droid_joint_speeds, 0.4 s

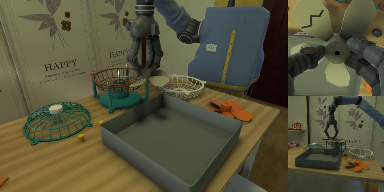R joints 134 23 -123 96 -73 38 -13, 776 -115 197, -1 -1 -100, -99 17 1, 31, tips 0 -28 176, 15 26 178, -15 25 178. Torso joints 459. Base. Camera 1295 236 384, -75 -51 -43, -56 83 -1

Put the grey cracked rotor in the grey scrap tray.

[-0.30, -0.28, 0.18, -0.24, -0.01, -0.13, 0.84, 0.89, 0.000, 0.000, 0.000, 0.000, 0.000, 0.000, 0.000, 0.000, 0.000, 0.000, 0.000, 0.000, 0.000]
